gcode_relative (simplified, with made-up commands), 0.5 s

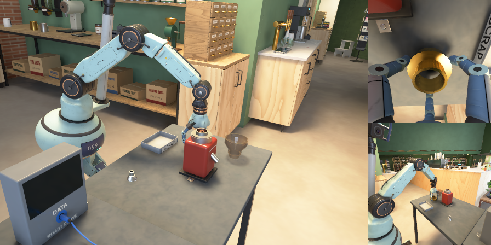R 526 159 37, 0 0 -100, -85 52 0, 85, tips 0 -51 147, 44 26 147, -43 25 147. Base. Camera 1003 -848 626, -44 80 -40, 86 50 5

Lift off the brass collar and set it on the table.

G91 G1 X0.3 Y0.3 Z-18.6 A0.0 B0.0 C0.0 S70.2
M100 (thumb) 0.0 -11.0 2.7
M100 (index) 13.9 7.8 6.1
M100 (middle) -14.7 6.9 6.1
